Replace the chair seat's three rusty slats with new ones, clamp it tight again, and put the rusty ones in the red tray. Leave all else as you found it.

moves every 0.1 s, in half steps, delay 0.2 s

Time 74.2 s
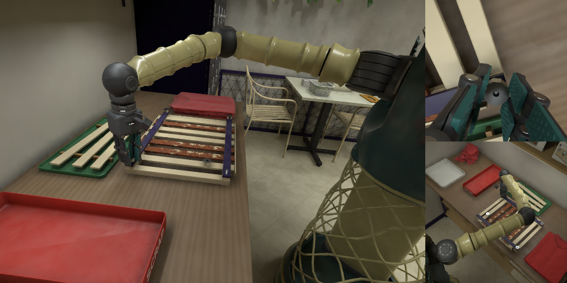C529 R443596394500600500452500412024e513520491

R502498499500398500500
R502498499500398500500
R502498499500404500515e499508503
R502498499500438500512
R502498499500476500500
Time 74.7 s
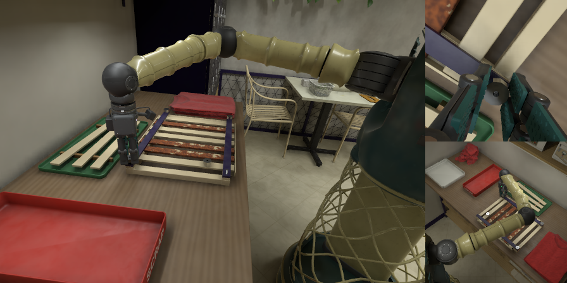C529 R443596394500600500542500409024e513521491

hold
hold
hold
hold
hold
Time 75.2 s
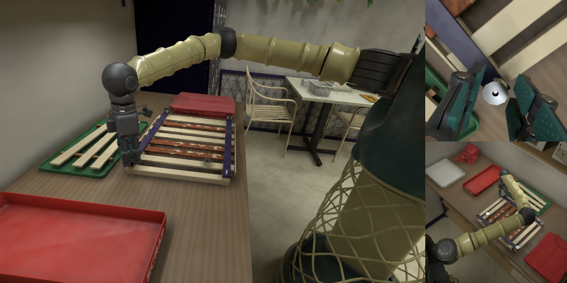C529 R443596394500600500551500414036e513521491

hold
hold
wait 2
R500498500500542500500
R502498499500584500500
R502498499501600502500
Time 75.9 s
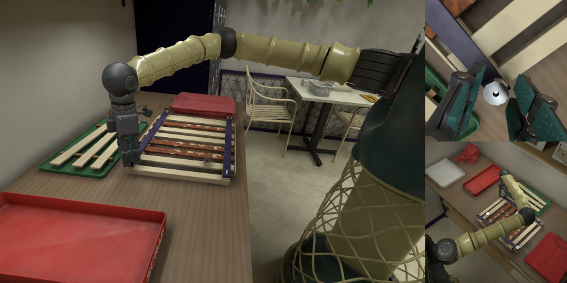C529 R443596394500600500548500412036e513521491

R503498501501602502500
R502498499500604500500
R502498499500602500500e500502500
R500498500500602500500
R500498500500602500500
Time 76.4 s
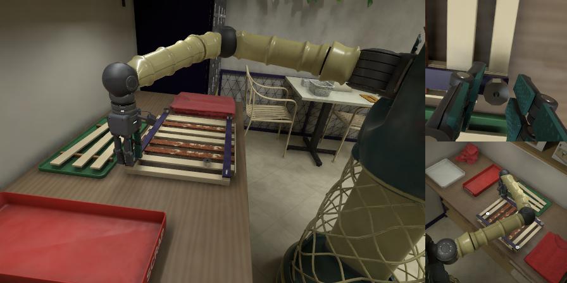C529 R443596394500600500466500406036e513520491

R502496499501602502500
R503496498501600502500
R502498499500600500500e501502502
R501500502500602500500
R501500502500602500500
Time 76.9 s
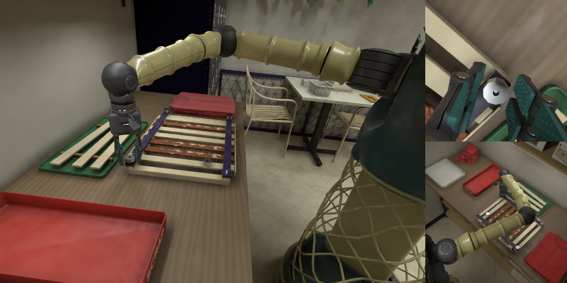C529 R443595394500600500404500473036e513519491

R502498499501602502500
R503498498501602502500e499502498
R502498496499600503500
R502498499498602501500
R500498500500602500500
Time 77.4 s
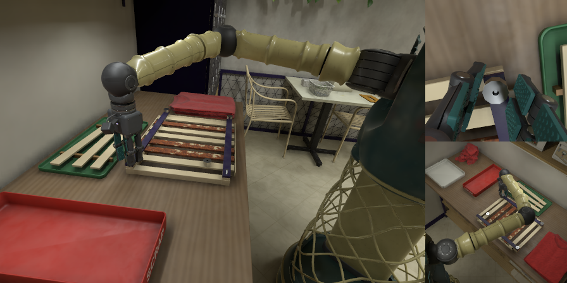C529 R443596394500600500428500570036e513519491

R500498500500602500500
R502498499500602500500e499502498
R504498499500602500500
R503500501501594502485
R502498499501558502500
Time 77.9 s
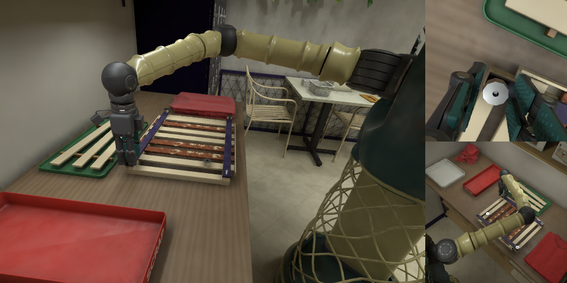C529 R443596394500600500515500599036e513519491

R501498497500512500500
R502498499500458500500
R502498499500418500500
R502498499500402500500e501510504
R502498499500398500500
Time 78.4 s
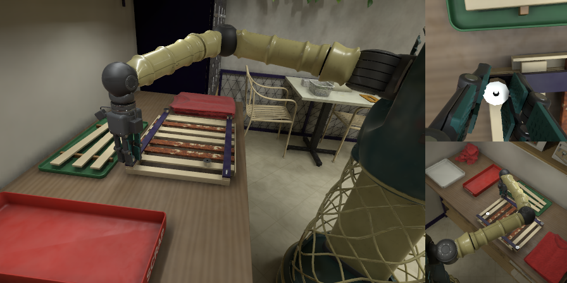C529 R443596394500600500528500596025e513518491

R502498499500398500500
R502498499500398500500
R502498499502398499500
R502498499502398499500
R502498499500400500500
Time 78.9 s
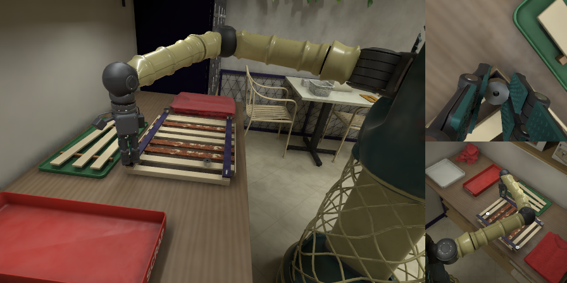C529 R443596394499600500446500584025e513519491

R502498499499398498500e500504500
R502498499499398498500
R502498499500398500500
R502498499500398500500
R502498499500398500500e499504498
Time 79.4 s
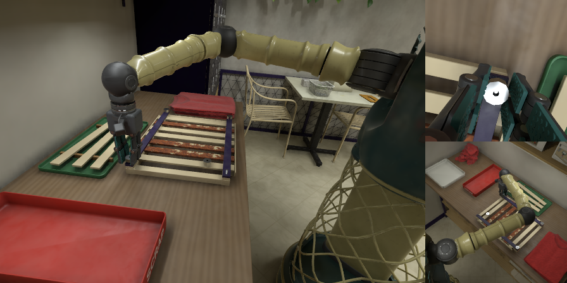C529 R443596394500600500400500505024e513520491

R502498499500400500500
R502498499500398500500
R502498499500398500500
R502498499500398500500
R502498499500398500500e499504498
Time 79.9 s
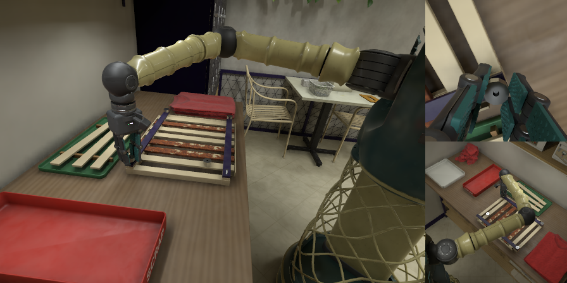C529 R443596394500600500445500416024e513520491

R502498499500398500500
R502500499500398500500
R502500499502406499515
R502500499502440499512
R500498500500484500500
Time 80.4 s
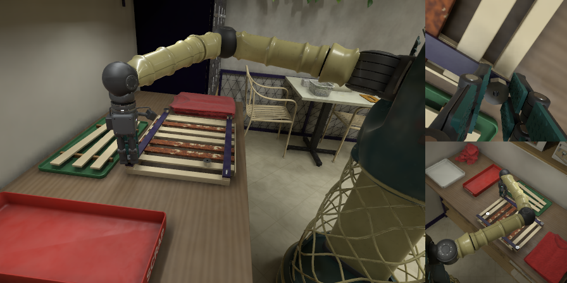C529 R443596394500600500536500407024e513520491

R500498500498538501500e501506504
R502498499500580500500
R503500501500598500500
R502500499501600502500
R502498499501602502500
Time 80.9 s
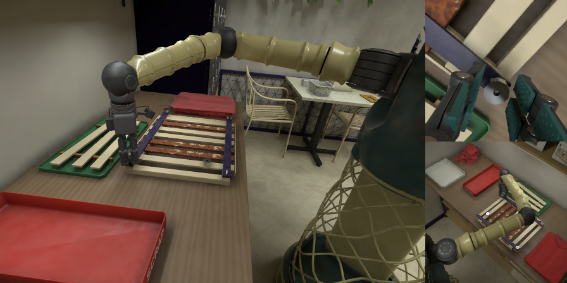C529 R443596394500600500524500403036e513520491

R502498499500602500500e500502500
R502496499500602500500
R502498499500602500500
R502498499501602502500
R502498499501602502500
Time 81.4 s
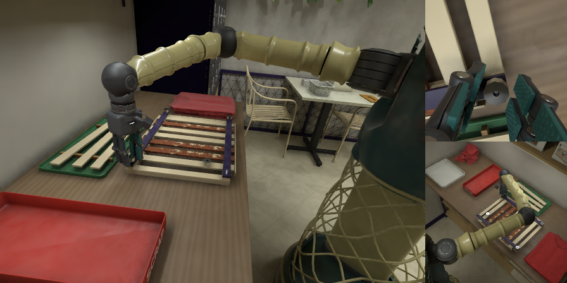C529 R443596394500600500428500430036e513520491

R502498499498602501500e502502503
R502500499498602501500
R501498502500602500500
R502496499500600500500
R503500498500602500500e498504501
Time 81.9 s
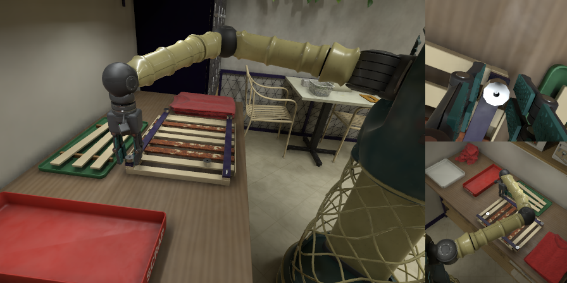C529 R443596394500600500402500518036e513519491

R503498498501602502500
R500500500501600502500
R500500500500600500500
R502498499500602500500
R502498499500602500500
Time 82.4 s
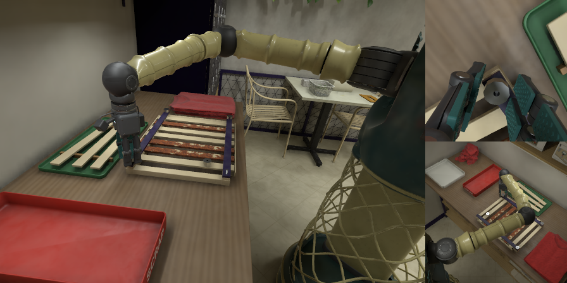C529 R443596394500600500457500590036e512519491

R502496499501602502500e500506500
R502498499501596502500
R502500499500560500500
hold
R503498501
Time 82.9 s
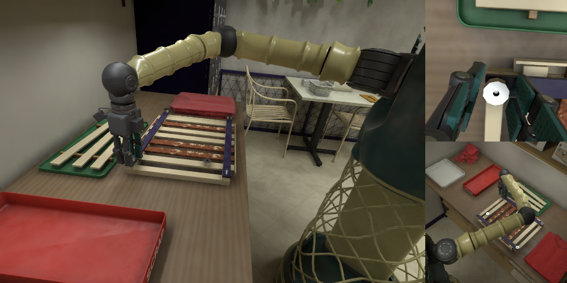C529 R443596394500600500539500592036e513520491

hold
hold
hold
R502498499500498500484
R502498499500492500500
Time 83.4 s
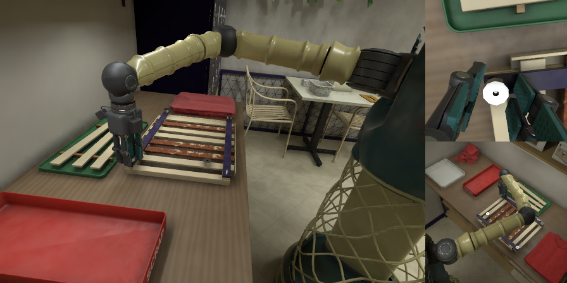C529 R443596394500600500547500588036e513519491

R502498499500456500500
R502498499500420500500
R502498499500402500500
R502498499500400500500
R502498499500398500500
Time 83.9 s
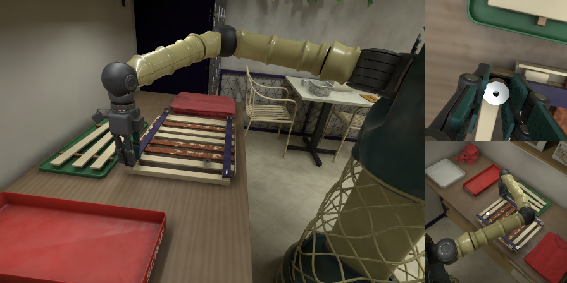C529 R443596394500600500508500600025e513519491

R502498499500398500500
R502498499500398500500e500506500
R502498499500398500500
R502498499499398498500
R502498499499398498500
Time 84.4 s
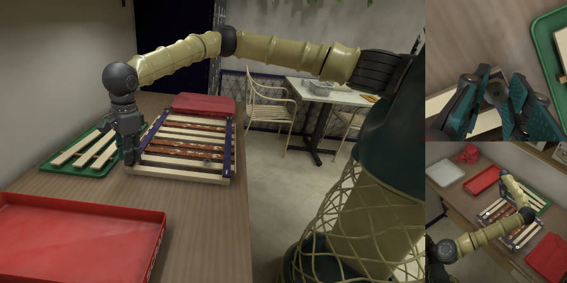C529 R443596394499600500418499557025e513520491

R502498499500400500500
R502498499500398500500
R502498499500398500500e499508503
R502498499500398500500
R502498499500398500500
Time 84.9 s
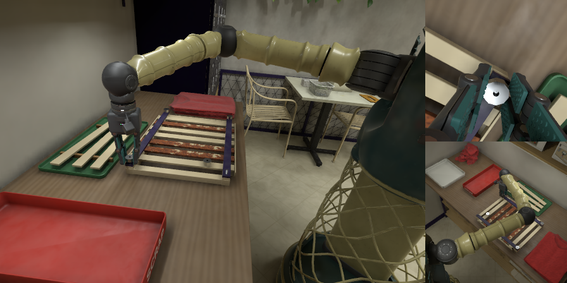C529 R443596394500600500403500475024e513519491

R502498499500400500500
R502498499502400499500
R502496499500398500500
R502496499500398500500e500506500
R502496499500398500500
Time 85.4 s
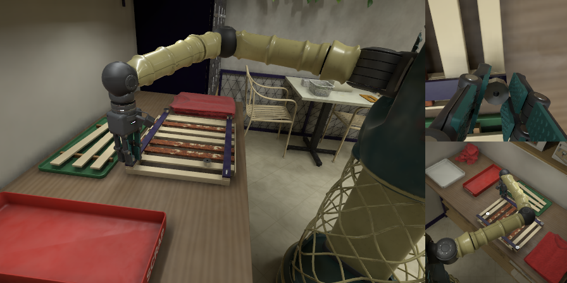C529 R443595394500600500473500404024e513520491

R500498500502398499500
R500494500500402500504
R502494499500426500500
R502494499500452500500
R502496499500476500500
